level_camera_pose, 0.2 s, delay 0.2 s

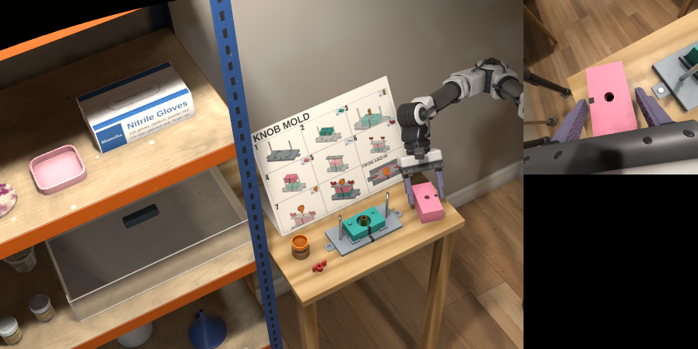R 294 1572 1282, 12 77 -63, -98 1 -18, 72. Base. Camera 1611, -7 75 66, 100 9 0
R574893570512577437402501482072 B500500500

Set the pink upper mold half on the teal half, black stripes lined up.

R574893570512577437402501482044
